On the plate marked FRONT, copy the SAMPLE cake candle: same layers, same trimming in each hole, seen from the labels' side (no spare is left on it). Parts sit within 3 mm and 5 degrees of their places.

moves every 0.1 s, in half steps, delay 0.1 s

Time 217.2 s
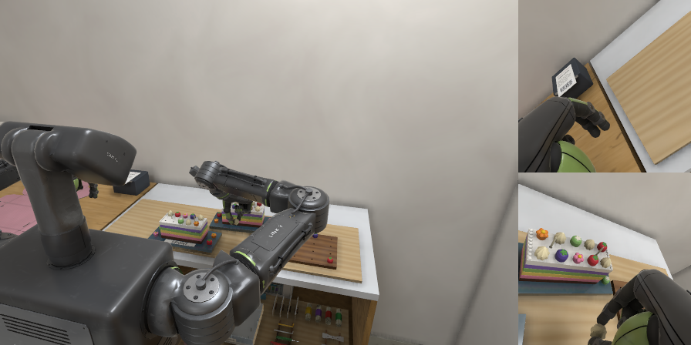C525 R479642464500600500570500571006t515531624i516560625m506544569r490541562l479539556e526596406 L356634476499600500476500403069t515495624i523411625m506412625r490460566l478461560e301608398

R392478510e411464543
R394478510e404466538
R394482510e399484535
R392490510e398494529
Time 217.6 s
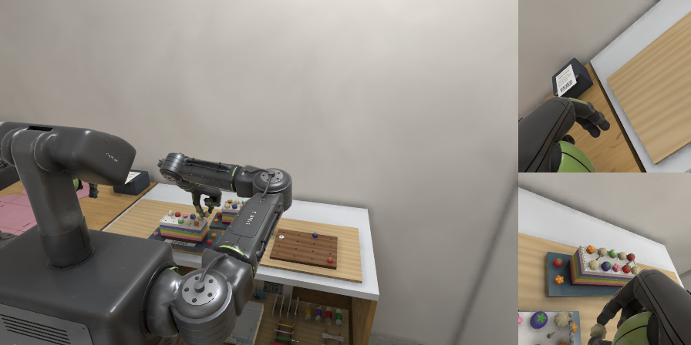C525 R458638468500600500570500571006t515531624i516560625m506544569r490541562l479539556e511591413 L356634476500600500476500403069t515495624i523411625m506412625r490460566l478461560e301608398

R398502511e401504523
R408512509e409508515
R427520504
R455518502
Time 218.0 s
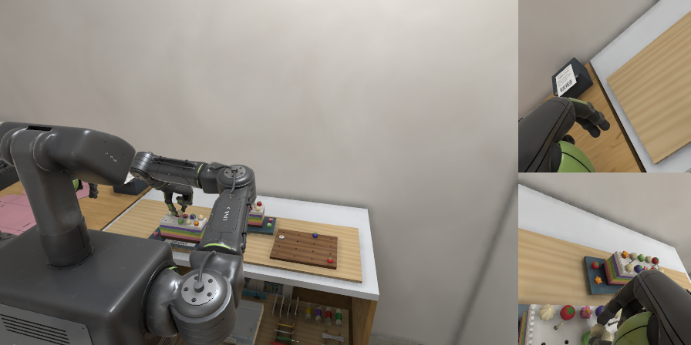C525 R435641471500600500570500571006t515531624i516560625m506544569r490541562l479539556e486591419 L356634476500600500476500403069t515495624i523411625m506412625r490460566l478461560e302608398

R480514501
hold
hold
R502498498
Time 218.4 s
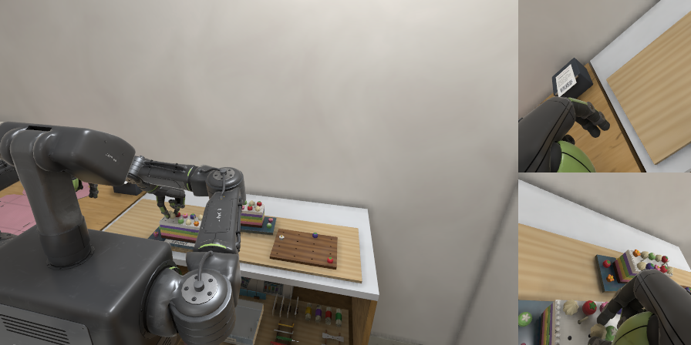C525 R432643472500600501570500571006t515531624i516560625m506544569r490541562l479539556e483593420 L356634476500600500476500403069t515495624i523411625m506412625r490460566l478461560e302608398

hold
hold
R502500498500498500500
R502502498
R503502497
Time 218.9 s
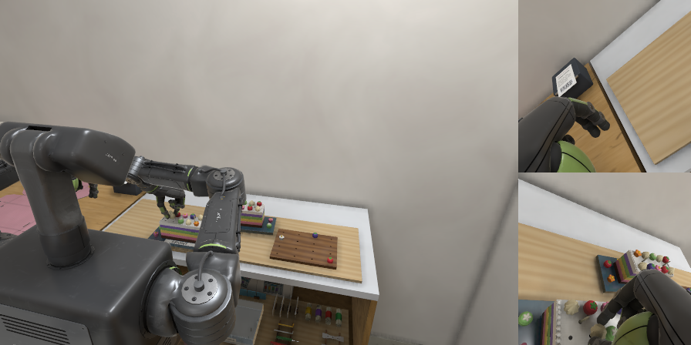C525 R432643472500600501569500572006t515531624i516560625m506544569r490541562l479539556e483593420 L356634476500600500476500403069t515495624i523411625m506412625r490460566l478461560e302608398

R503504497
R502504498
R502504498
R502504498
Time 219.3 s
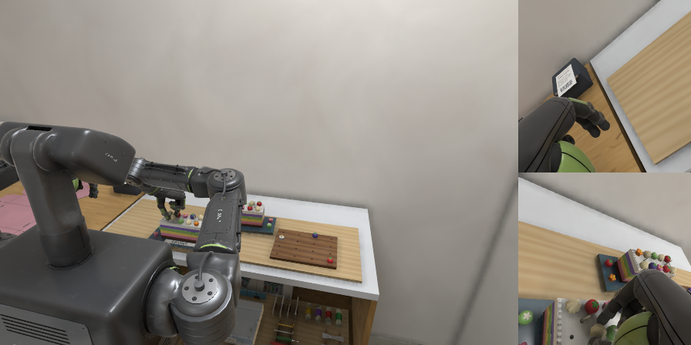C525 R432644472500600501570500572006t515531624i516560625m506544569r490541562l479539556e483594420 L356634476500600500476500403069t515495624i523411625m506412625r490460566l478461560e302608398

R502506498
R502506498
R502504498
R502504498
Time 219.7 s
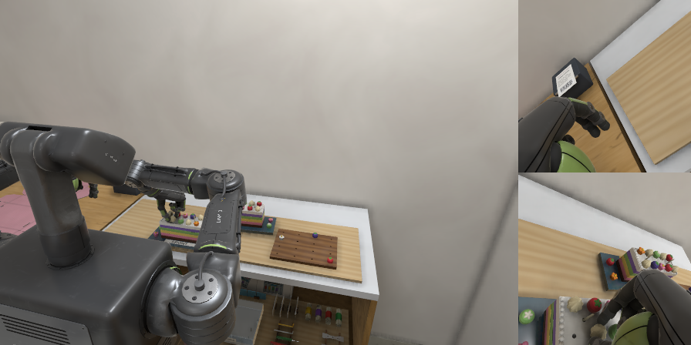C525 R432646472500600501570500572006t515531624i516560625m506544569r490541562l479539556e483595420 L356634476500600500476500403069t515495624i523411625m506412625r490460566l478461560e302608398

Rt501502500i500499500
R502502498t500501500i500499500
Rt500498500i500502500
Rt500496500i500504500
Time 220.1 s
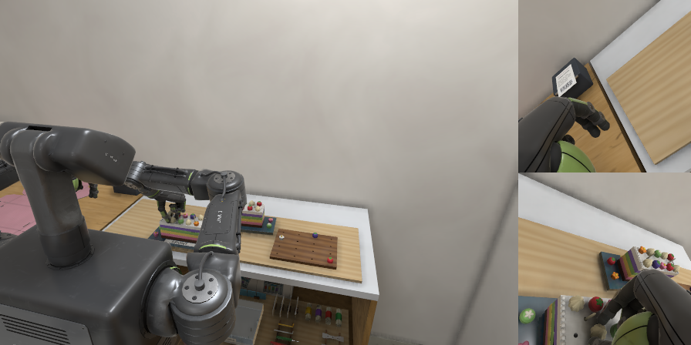C525 R432647472500600501570500572006t515530625i516560626m506544569r490541562l479539556e483595420 L356634476500600500476500403069t515495624i523411625m506412625r490460566l478461560e302608398

Rt500496500
Rt500498500i499505500m500500501r500500501l500500501
Rm500500502r500500502l500500502
hold
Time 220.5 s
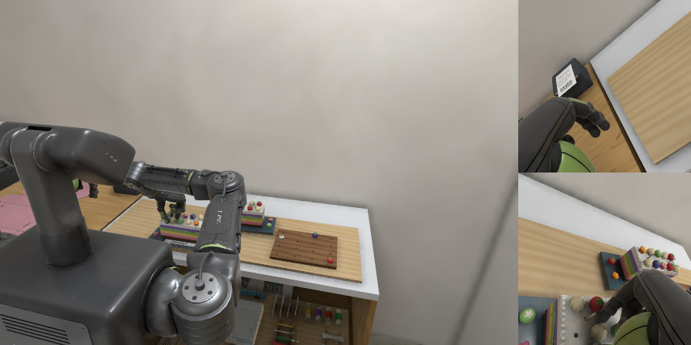C525 R432647472500600501570500572013t515527624i515566626m506544571r491541564l479539558e483595420 L356634476500600500476500403069t515495624i523411625m506412625r490460566l478461560e302608398

Rm500500502r500500502l500500502
Rm500500502
Rm500500502r500500502
Rm500500502
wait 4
R505498497
hold
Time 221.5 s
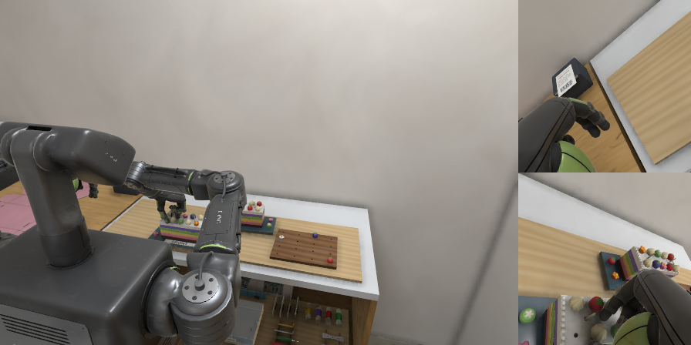C525 R432647472500600501569500572013t515527624i515567626m507543574r491541566l479539559e483595420 L356634476500600500476500403069t515495624i523411625m506412625r490460566l478461560e302608398

hold
hold
R502478498
R505460497
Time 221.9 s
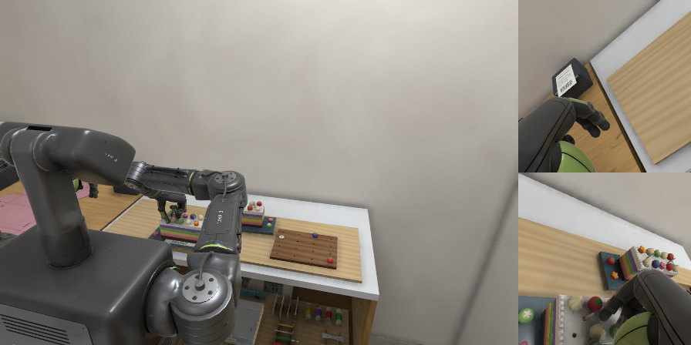C525 R432647472500600500569500572013t515527624i515567626m507543574r491541566l479539559e484595420 L356634476500600500476500403069t515495624i523411625m506412625r490460566l478461560e302608398

R523454493502496500500
R544458488502490500500
R572466484500486502500e581474486
R594478481500484502500
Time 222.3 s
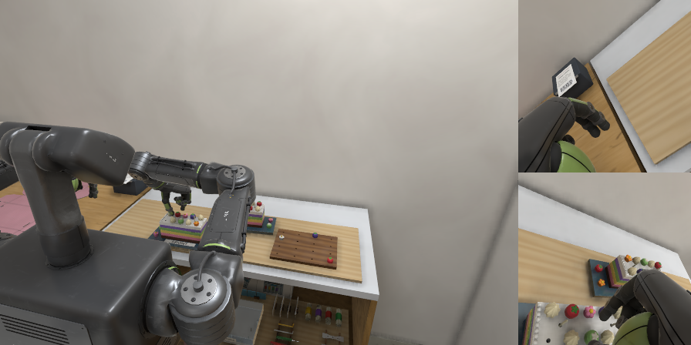C525 R439638470500600501566499575013t515527624i515567626m507543574r491541566l479539559e489591419 L356634476500600500476500403069t515495624i523411625m506412625r490460566l478461560e302608398

R604496478500482500500
R602510479500480500500
R602518479500480498500
R602520479500482498500e599514449
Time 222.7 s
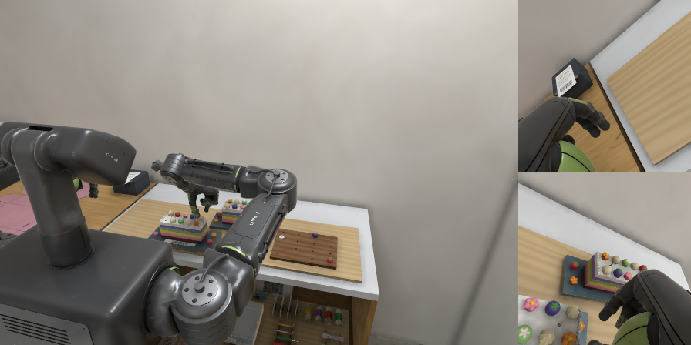C525 R461638465499600501555499584013t515527624i515567626m507543574r491541566l479539559e513590412 L356634476500600500476500403069t515495624i523411625m506412625r490460566l478461560e302608398

R602520479500482500500e597514439
R602518479500480500500e593520432
R602520479500480500500e585522425
R604520478500482500500e578520419
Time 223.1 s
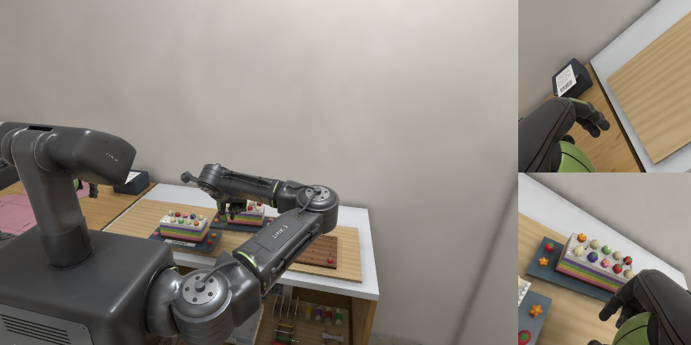C525 R485644460499600501540499592013t515527624i515567626m507543574r491541566l479539559e540595394 L356634476500600500476500403069t515495624i523411625m506412625r490460566l478461560e301608398

R604520478500482500500
R602520479500482498500
R602520479500482498500
R604520478500482500500
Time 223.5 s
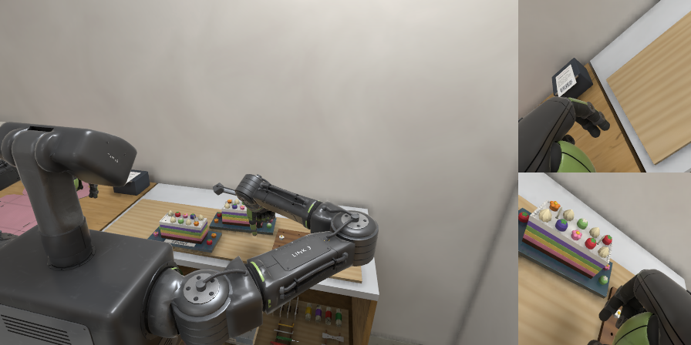C525 R504648455499600501529500596013t515527624i515567626m507543574r491541566l479539559e550599380 L356634476500600500476500403069t515495624i523411625m506412625r490460566l478461560e301608398

R604520478500482500500
R603520476500480500500e526508418
R601520477500480500500
R602518479500480500500
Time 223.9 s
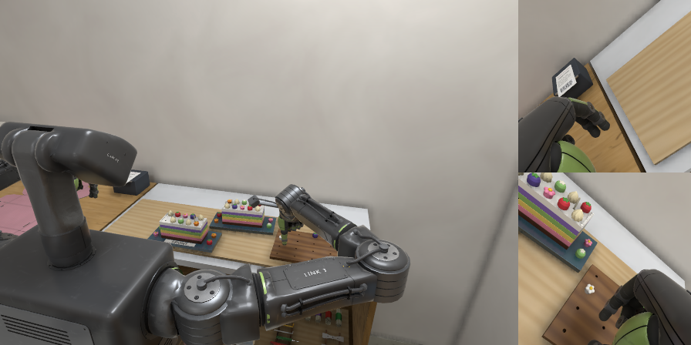C525 R526653450499600500515500599013t515527624i515567626m507543574r491541566l479539559e558603361 L356634476500600500476500403069t515495624i523411625m506412625r490460566l478461560e301608398

R602520479500480498500
R599520477500482498500
R592520479500484500500
R580516482500484500500
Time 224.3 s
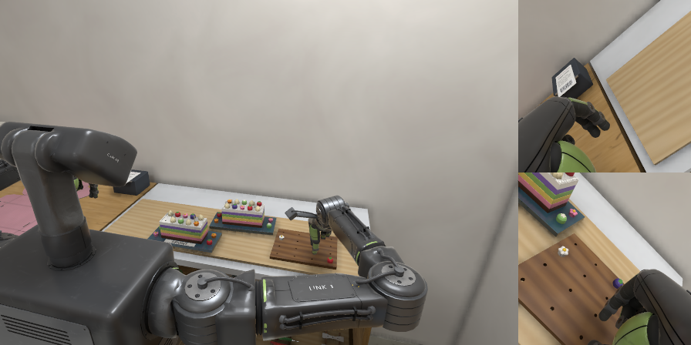C525 R548657446499600500501500600013t515527624i515567626m507543574r491541566l479539559e560605348 L356634476500600500476500403069t515495624i523411625m506412625r490460566l478461560e302608398

R557510487500488498500
R533506490500492498500
R513500495
hold
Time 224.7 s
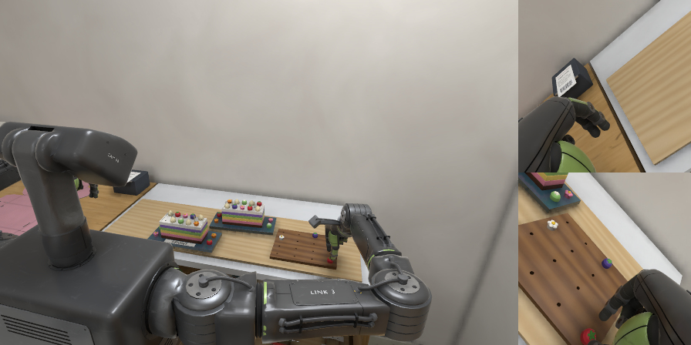C525 R559660443499600500493500600013t515527624i515567626m507543574r491541566l479539559e561607345 L356634476499600500476500403069t515495624i523411625m506412625r490460566l478461560e302608398

hold
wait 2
R498500500
R496500501
hold
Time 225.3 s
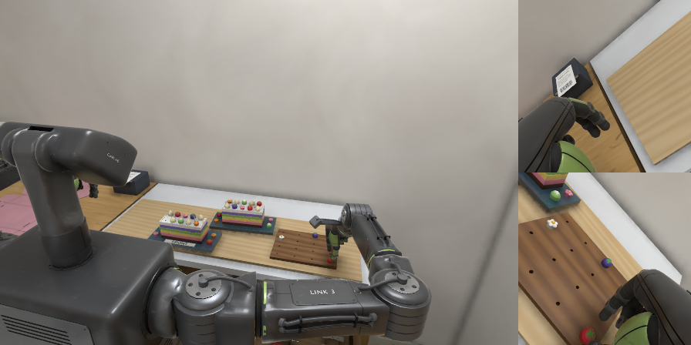C525 R559660443499600500493500600013t515527624i515567626m507543574r491541566l479539559e561607345 L356634476499600500476500403069t515495624i523411625m506412625r490460566l478461560e302608398

hold
hold
R499504494
R498510490
R498516492
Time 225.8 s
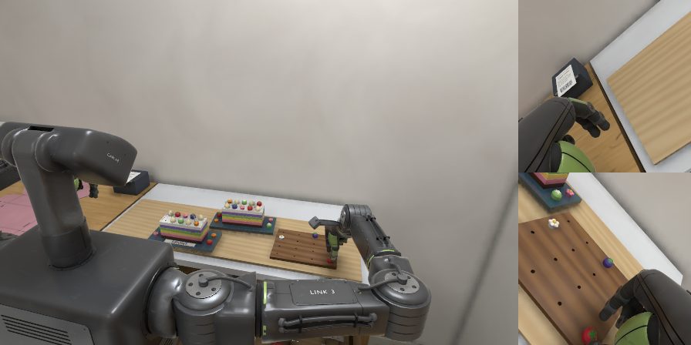C525 R558661443499600500493500600013t515527624i515567626m507543574r491541566l479539559e561607345 L356634476499600500476500403069t515495624i523411625m506412625r490460566l478461560e302608398

R499518496500502500500
R500514498
R498508500
hold
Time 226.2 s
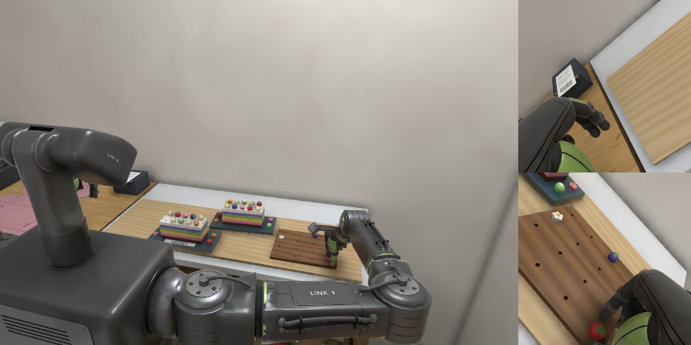C525 R558664442499600500494500600013t515527624i515567626m507543574r491541566l479539559e561608345 L356634476499600500476500403069t515495624i523411625m506412625r490460566l478461560e302608398

R500500498
hold
hold
R500498500t500506500i500494500
hold
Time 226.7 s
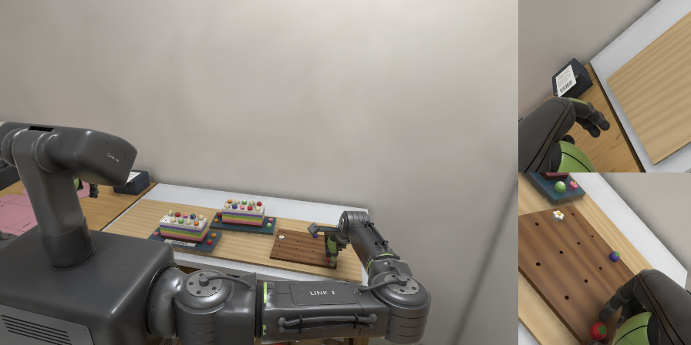C525 R558665442499600500494500600013t515527624i515567626m507543574r491541566l479539559e561608345 L356634476499600500476500403069t515495624i523411625m506412625r490460566l478461560e302608398

Ri501494500
Ri501495500
Rt501503499i501495499m500500499r500500499
Rm500500498r500500498l500500498
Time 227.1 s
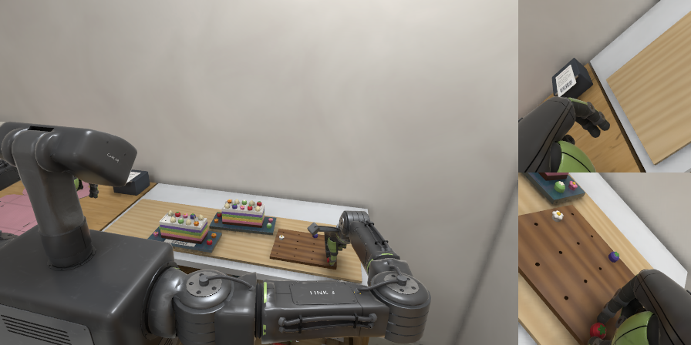C525 R558665443499600500494500600007t515531625i516562626m507543574r491541566l479539559e561608345 L356634476499600500476500403069t515495624i523411625m506412625r490460566l478461560e302608398

Rt501506498i501495498m500500497r499500497
R500490498t500506499i500495499m500500497l500500498
R500480498
R498468498
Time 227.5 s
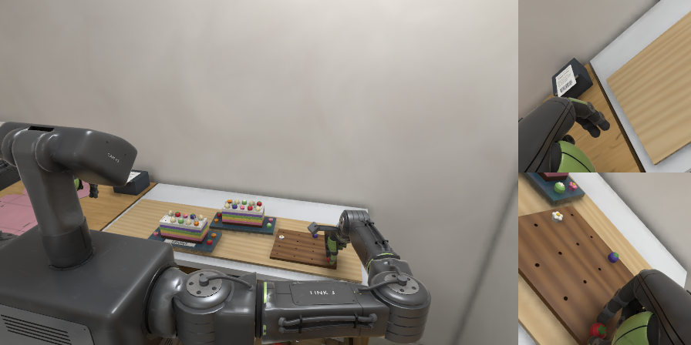C525 R558664443499600500494500600006t515531625i515561626m507544571r490540563l478539557e561608345 L356634476499600500476500403069t515495624i523411625m506412625r490460566l478461560e302608398

R490462500
R464462506
R435468513e497488515
R413476516e496486526
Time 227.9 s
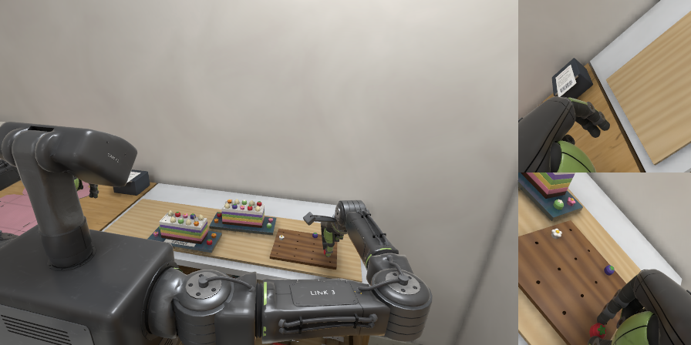C525 R553657444499600500494500600006t515531625i515561626m507544570r490540563l478539557e561607345 L356634476499600500476500403069t515495624i523411625m506412625r490460566l478461560e302608398

R400478519r500500499l501500499
R394480520
R394478520
R396478520
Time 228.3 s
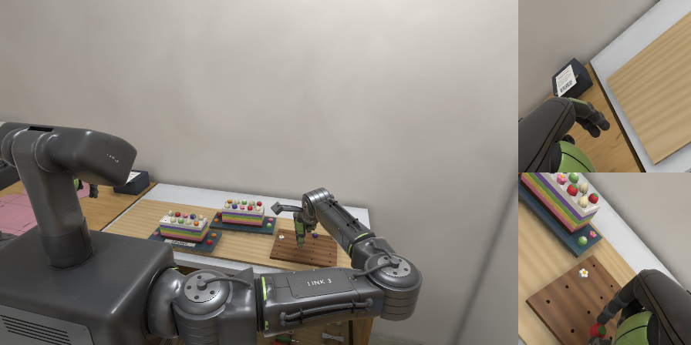C525 R532652449499600499494501600006t515531625i515561626m507544570r490540563l479539556e560604353 L356634476500600500476500403069t515495624i523411625m506412625r490460566l478461560e302609398

R396478520e484484563
R396480520e479482568
R393480518e473480572
R393480518
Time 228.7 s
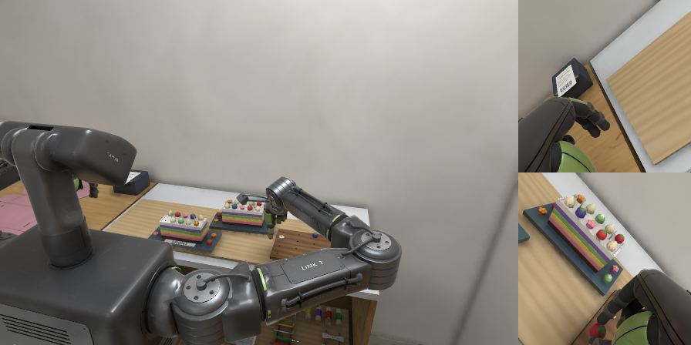C525 R509648454500600499494501600006t515531625i515561626m507544570r490540562l479539556e556601366 L356634476499600500476500403069t515495624i523411625m506412625r490460566l478461560e302608398

R395478518
R395478518502500502500
R398480519e446478576
R398480519
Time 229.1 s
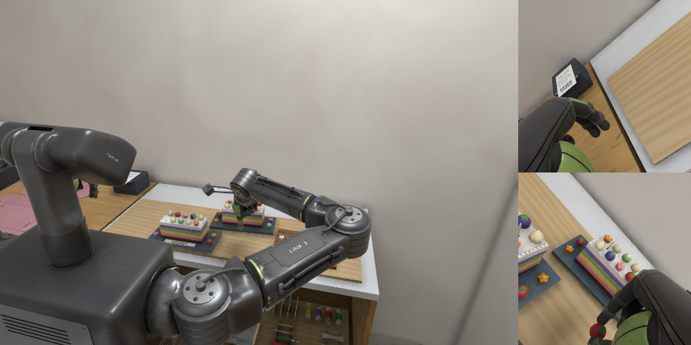C525 R483644459500600500494500600006t515531625i515561626m507544570r490540562l479539556e545596388 L356634476500600500476500403069t515495624i523411625m506412625r490460566l478461560e301608398

R397478517
R395480518
R397480517e420478563
R397482517
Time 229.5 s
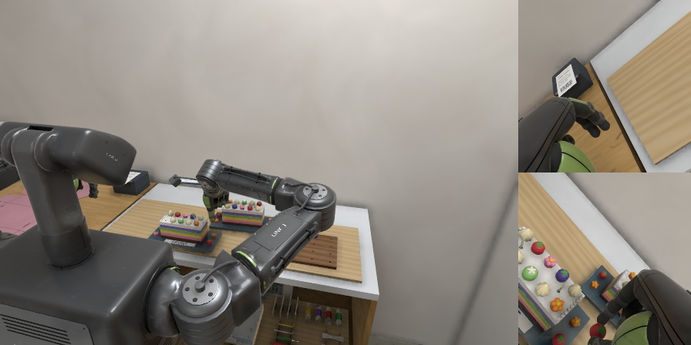C525 R463640464500600500494500600006t515531625i515561626m507544570r490540562l479539556e534593400 L356634476500600500476500403069t515495624i523411625m506412625r490460566l478461560e301608398

R397482517
R397490515
R399498515e407492540
R407510515500498500500
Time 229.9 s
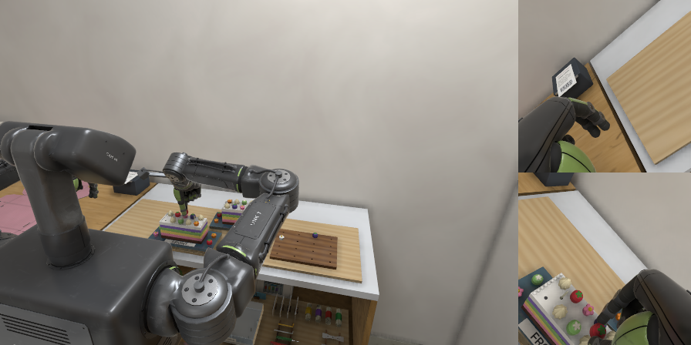C525 R440638469500600500494500600006t515531625i515561626m507544570r490540562l479539556e515590412 L356634476500600500476500403069t515495624i523411625m506412625r490460566l478461560e301608398

R421518514
R446522508
R472520502
R492512500
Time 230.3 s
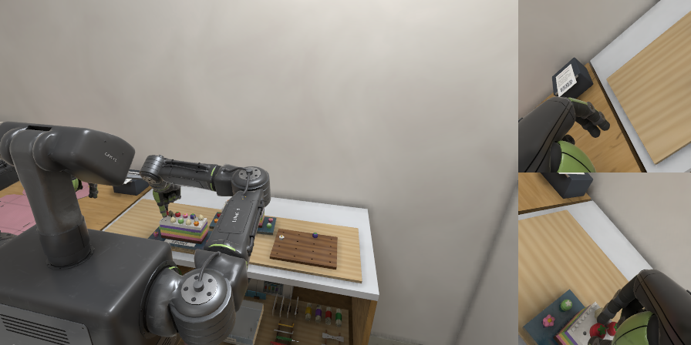C525 R425642472501600500493500600006t515531625i515561626m507544570r490540562l479539556e497592418 L356634476500600500476500403069t515495624i523411625m506412625r490460566l478461560e302608398

hold
hold
hold
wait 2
R503496497
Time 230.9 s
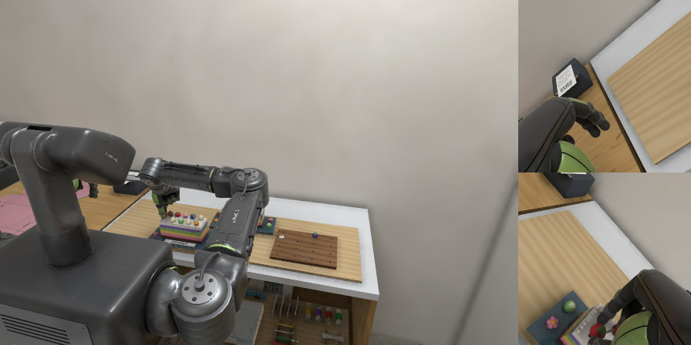C525 R425643473500600500493500600006t515531625i515561626m507544570r490540562l479539556e497592418 L356634476500600500476500403069t515495624i523411625m506412625r490460566l478461560e302608398

R505496495
hold
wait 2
R502498500500502500500
R502500502
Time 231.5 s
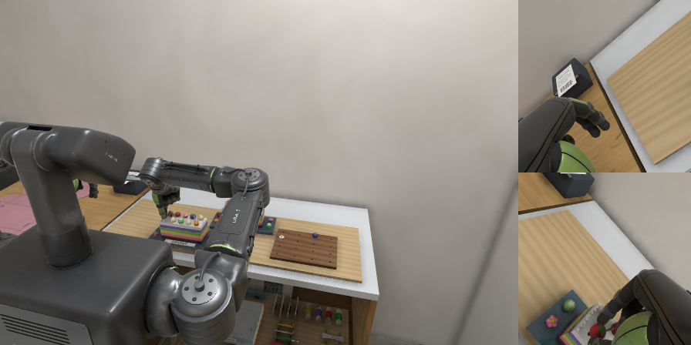C525 R425643472500600500493500600006t515531625i515561626m507544570r490540562l479539556e498592418 L356634476500600500476500403069t515495624i523411625m506412625r490460566l478461560e302608398

R502502502
R502504500
R502504498
R502504498
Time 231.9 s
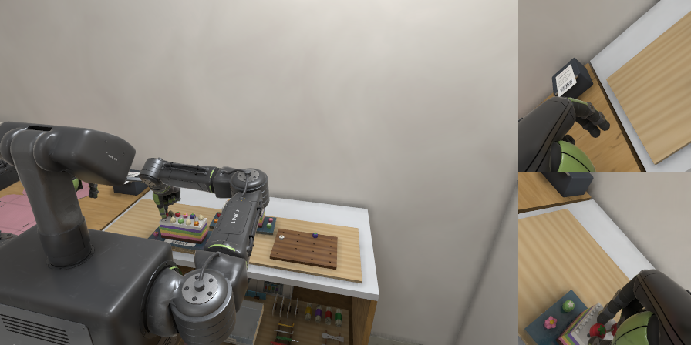C525 R425644473501600500494500600006t515531625i515561626m507544570r490540562l479539556e497593418 L356634476500600500476500403069t515495624i523411625m506412625r490460566l478461560e302608398

R502504498
R502504498
R501504496
R501506496
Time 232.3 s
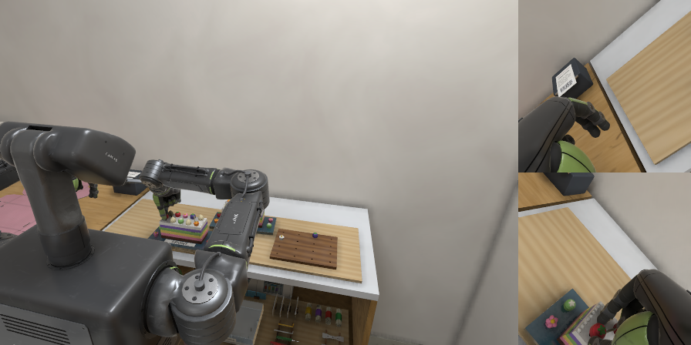C525 R425645473501600500494500600006t515531625i515561626m507544570r490540562l479539556e497594418 L356634476500600500476500403069t515495624i523411625m506412625r490460566l478461560e302608398

R502498498
hold
Rt502505499
hold
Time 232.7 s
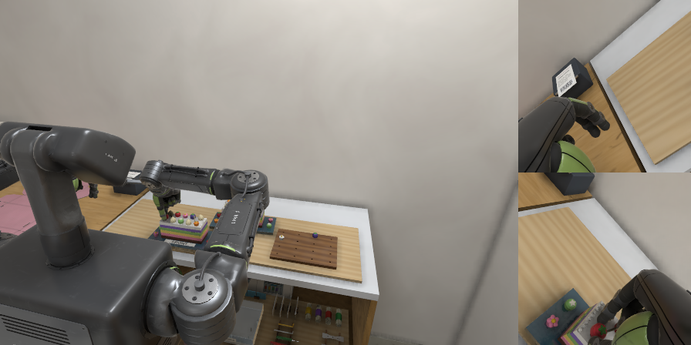C525 R425645473501600500494500600006t515531625i515561626m507544570r490540562l479539556e497594418 L356634476500600500476500403069t515495624i523411625m506412625r490460566l478461560e302608398

hold
hold
R502492498
R502486498
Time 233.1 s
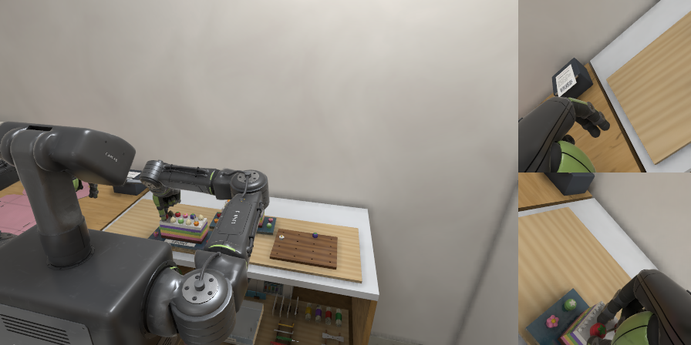C525 R425645473501600500494500600006t516531625i515561626m507544570r490540562l479539556e497594418 L356634476500600500476500403069t515495624i523411625m506412625r490460566l478461560e302608398

R503486497
R503488497t499505499
hold
hold
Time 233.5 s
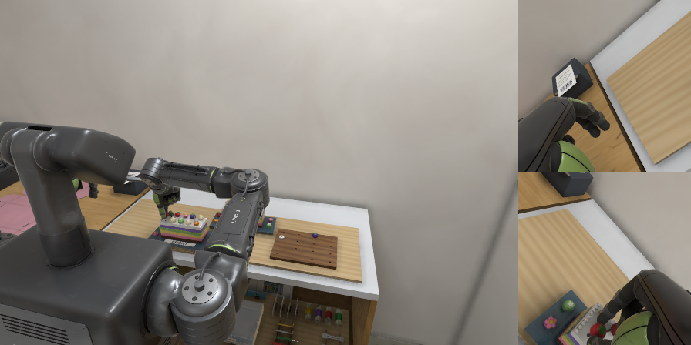C525 R425643473500600500494500600006t516531625i515561626m507544570r490540562l479539556e498593418 L356634476500600500476500403069t515495624i523411625m506412625r490460566l478461560e302608398

hold
hold
R499500496500498500500
R499502496
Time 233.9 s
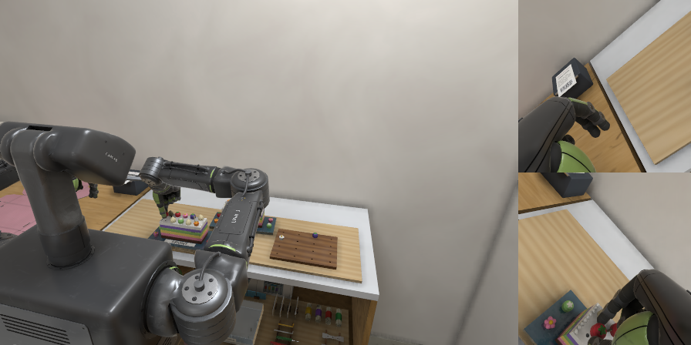C525 R425643473500600500493500600006t515531625i515561626m507544570r490540562l479539556e497593418 L356634476500600500476500403069t515495624i523411625m506412625r490460566l478461560e302608398

R501504496500498500500
R502504498
R502504498
R502504498
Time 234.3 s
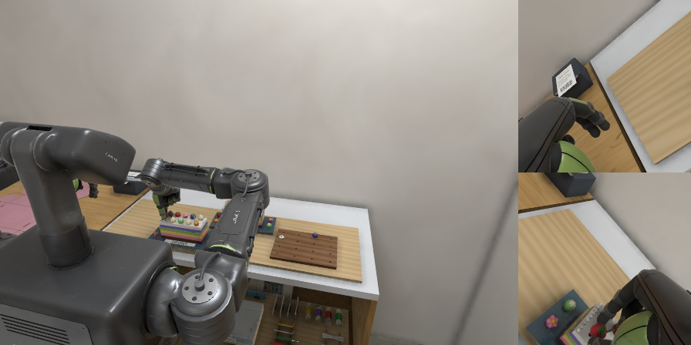C525 R425644473501600500493500600006t515531625i515561626m507544570r490540562l479539556e498593418 L356634476500600500476500403069t515495624i523411625m506412625r490460566l478461560e302608398

R502506498
R502506498
R502506498
R502504498
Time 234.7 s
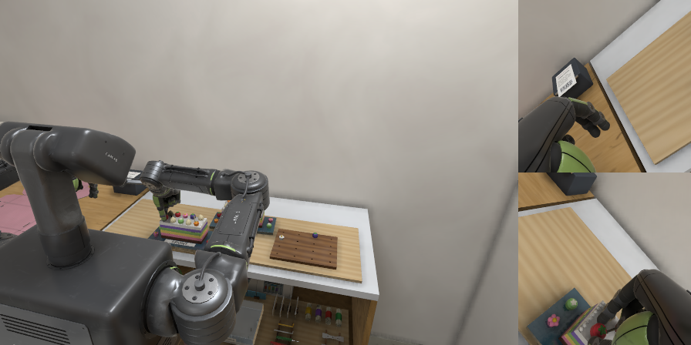C525 R425646473501600500493500600006t515531625i515561626m507544570r490540562l479539556e498594418 L356634476500600500476500403069t515495624i523411625m506412625r490460566l478461560e302608398

R502504498
R502504498t500502499i500497499
Rt501500500i500499500
Rt500498500i500502500
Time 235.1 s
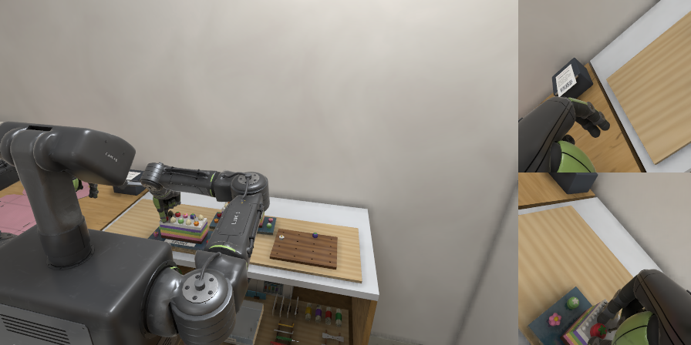C525 R425647473501600500493500600007t515530625i515561626m507544570r490540562l479539556e498595418 L356634476500600500476500403069t515495624i523411625m506412625r490460566l478461560e302608398

Rt500496500i499505500
R502498498t500494500i500508499m500500501r500500501l500500501
Rt500496499i500505499m500500502r500500502l500500502
Rt500500499i500502499
